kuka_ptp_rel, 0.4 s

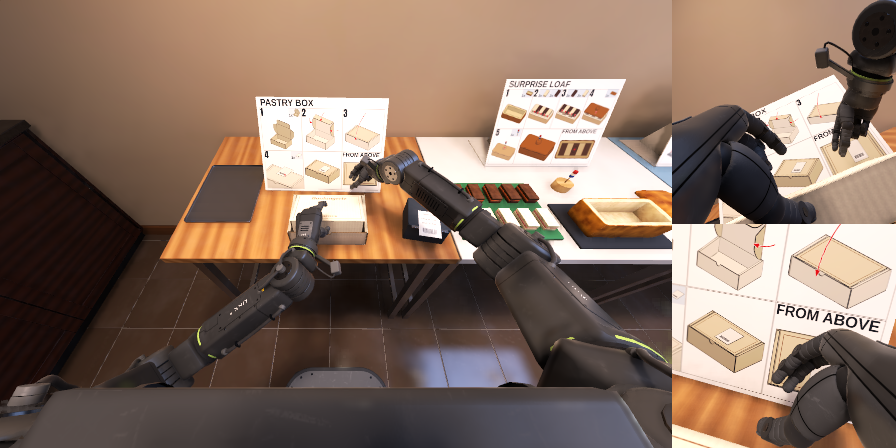R joints 56 24 -59 70 53 -44 57, 675 -55 95, 4 59 -81, 99 -10 -3, 31, tips 12 15 104, 20 58 105, 5 59 105, -8 34 55, -18 33 50. L joints 10 25 -48 121 -44 -49 80, 499 26 130, 71 -33 -62, -68 -9 -73, 34, tips 12 -7 104, 12 -70 105, 6 -37 62, -9 -34 55, -18 -33 50. Torso joints 743. Base. Head 0 53. Camera 128 0 585, 60 0 -80, 0 -100 0

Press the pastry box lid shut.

R: PTP_REL {A1 -9.08, A2 15.43, A3 3.80, A4 28.20, A5 -20.10, A6 -7.42, A7 17.53}
R: GRIP(26.6)
R: SET_thumb({thumb_x 0.1, thumb_y 0.9, thumb_z 0.1})
L: PTP_REL {A1 12.04, A2 10.01, A3 -5.13, A4 -2.27, A5 17.94, A6 12.85, A7 -4.60}
L: GRIP(33.6)
